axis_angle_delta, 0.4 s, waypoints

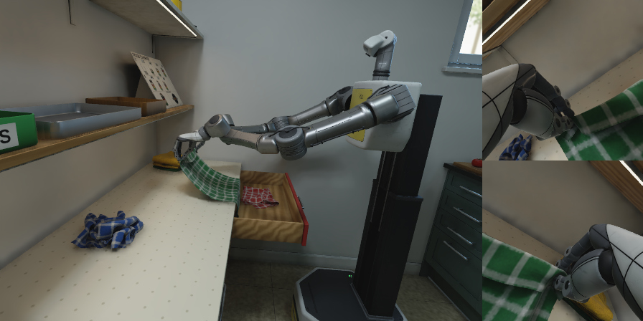R 894 -218 968, 31 -4 -95, 94 -13 31, 0, tips 18 46 133, 25 57 136, 5 56 135, -11 51 131. L 898 56 992, 31 0 -95, -95 0 -31, 0, tips 18 -45 134, 25 -58 136, 7 -57 136, -11 -51 131. Base. Camera 597 1216 1313, 2 -96 -26, -100 -4 7

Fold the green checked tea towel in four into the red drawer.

right position: 1.6 -0.1 0.0; rotation: -0.37 -0.63 -0.68 0.1; thumb: 0.4 3.2 -1.7; index: -0.5 -2.3 -1.1; middle: 0.0 -1.0 -0.5; ring: 0.0 0.0 0.0
left position: 2.0 0.1 0.0; rotation: 0.18 -0.82 0.54 0.1; thumb: 0.1 -0.8 -0.3; index: -0.1 0.7 -0.3; middle: 0.0 0.3 -0.1
